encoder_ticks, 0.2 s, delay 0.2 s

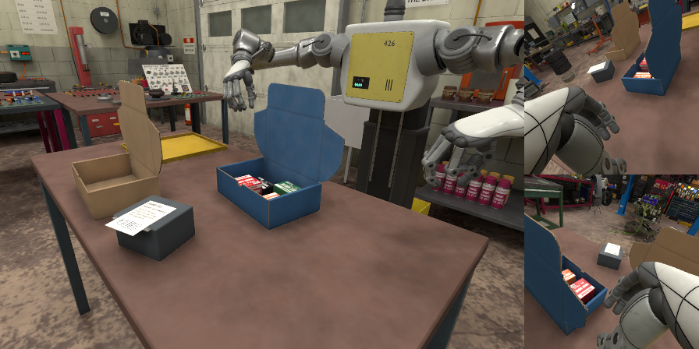R joints 35 75 -30 141 64 -65 66, 523 -213 227, -7 33 -94, 97 22 1, 34, tips 14 25 134, 25 76 135, 7 76 135, -11 77 131. L joints 33 90 -34 112 112 -50 -18, 561 400 177, -7 -16 -98, -72 69 -6, 35, tips 14 -25 134, 26 -76 135, 6 -76 135, -11 -43 71. Torso joints 702. Base. Camera 1142 535 383, -63 -68 -38, -74 68 1
2449,2898,1709,3655,2778,1310,2797,34,14,25,134,25,76,135,7,76,135,-11,77,131,2428,3067,1664,3318,3325,1476,1844,35,14,-25,134,26,-76,135,6,-76,135,-11,-43,71,702,0,0,2048

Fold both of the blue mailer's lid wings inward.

2450,2897,1709,3651,2779,1311,2794,34,14,26,134,25,76,135,7,76,135,-11,77,131,2552,2995,1587,3444,3108,1484,2282,35,15,-25,134,26,-76,135,6,-76,135,-11,-43,71,702,0,0,2048
